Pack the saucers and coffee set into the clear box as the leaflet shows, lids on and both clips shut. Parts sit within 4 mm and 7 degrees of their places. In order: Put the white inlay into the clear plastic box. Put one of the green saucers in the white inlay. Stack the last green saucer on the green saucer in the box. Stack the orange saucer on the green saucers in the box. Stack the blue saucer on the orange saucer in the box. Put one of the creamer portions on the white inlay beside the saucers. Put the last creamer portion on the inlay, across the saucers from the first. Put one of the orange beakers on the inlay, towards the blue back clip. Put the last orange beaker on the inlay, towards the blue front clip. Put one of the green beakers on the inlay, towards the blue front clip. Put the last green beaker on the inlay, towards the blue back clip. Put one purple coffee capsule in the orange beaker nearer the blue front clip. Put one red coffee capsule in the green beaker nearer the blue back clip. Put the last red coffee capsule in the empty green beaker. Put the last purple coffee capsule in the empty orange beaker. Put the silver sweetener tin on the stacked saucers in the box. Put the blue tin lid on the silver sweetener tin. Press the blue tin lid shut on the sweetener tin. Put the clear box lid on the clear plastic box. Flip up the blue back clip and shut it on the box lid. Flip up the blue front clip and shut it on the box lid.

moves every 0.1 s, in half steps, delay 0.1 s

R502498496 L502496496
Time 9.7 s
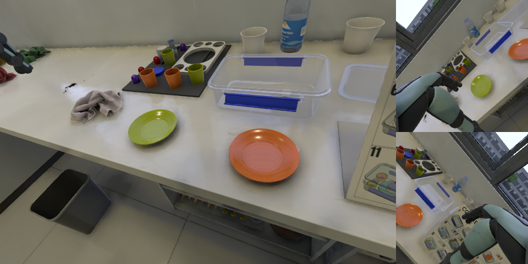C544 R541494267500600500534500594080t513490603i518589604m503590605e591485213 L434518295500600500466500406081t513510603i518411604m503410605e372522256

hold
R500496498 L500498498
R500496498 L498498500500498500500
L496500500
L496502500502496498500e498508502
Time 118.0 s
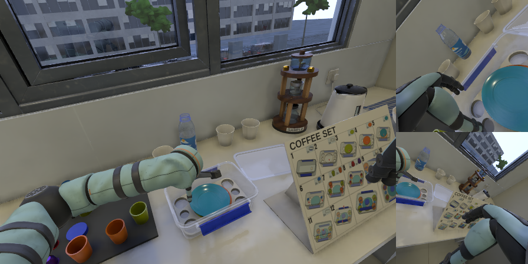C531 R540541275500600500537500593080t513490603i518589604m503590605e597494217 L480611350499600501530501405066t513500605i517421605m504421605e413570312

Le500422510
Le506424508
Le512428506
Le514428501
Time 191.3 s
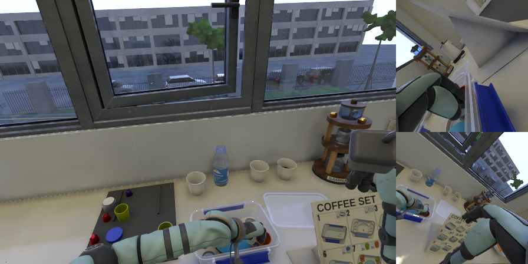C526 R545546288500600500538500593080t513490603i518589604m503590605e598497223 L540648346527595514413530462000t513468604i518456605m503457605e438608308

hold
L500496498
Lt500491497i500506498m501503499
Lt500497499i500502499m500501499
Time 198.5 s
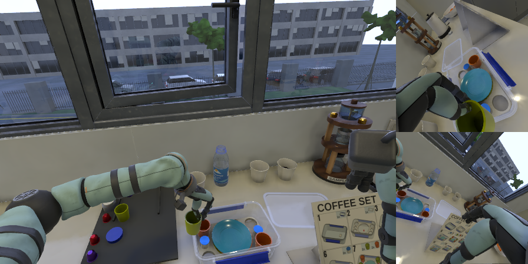C526 R545547288500600500538500593080t513490603i518589604m503590605e598497223 L500622348487599490410484460000t512467604i518458605m503456604e416576318

L523512483
hold
hold
hold
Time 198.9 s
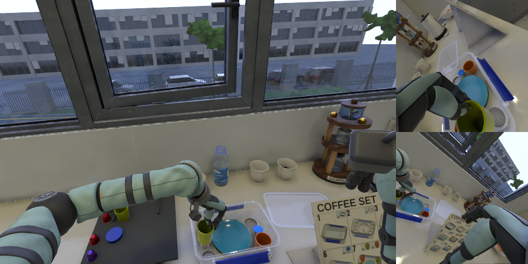C526 R545546287500600500538500593080t513490603i518589604m503590605e598497223 L504625345487599489410484460000t512467604i518458605m503456604e419578318

L504512492504498492500
L507532486505496484500
L503560488503498488500
L500582494
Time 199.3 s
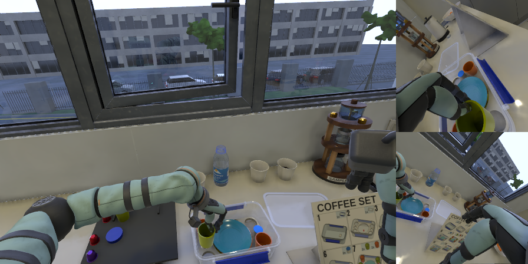C526 R545546288500600500538500593080t513490603i518589604m503590605e598497223 L505630344494599492409491459000t512467604i518458605m503456604e417584315

L500576496t502488496i499509496m500502500
L500556498
L500540498
L500530496
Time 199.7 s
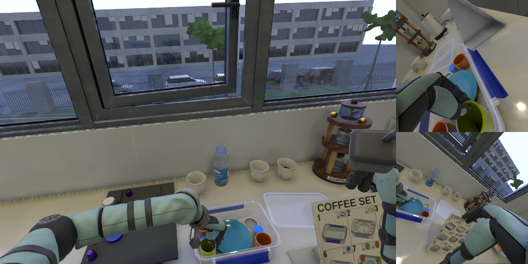C526 R545546288500600500538500593080t513490603i518589604m503590605e598497223 L505646343495600491409492459000t512467604i517458605m503456605e418592313

L500516496
Lt503490496m501504498
hold
L498498498
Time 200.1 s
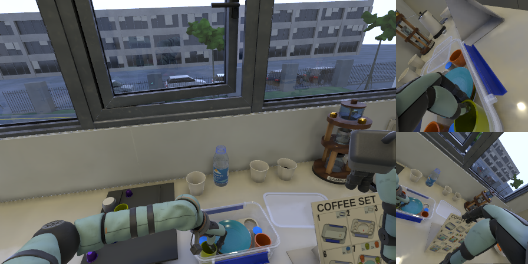C526 R545547288500600500538500593080t513490603i518589604m503590605e598497223 L506649343495600492409492459000t512466603i517458605m504455606e418593312

L498496498
L498486498
L498474498
L500468498
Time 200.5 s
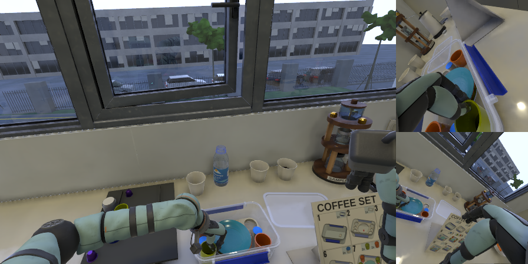C526 R545546288500600500538500593080t513490603i518589604m503590605e598497223 L506646343495600492409492459000t512467604i517458605m504456605e418592313

L500472498
L500482498
hold
hold
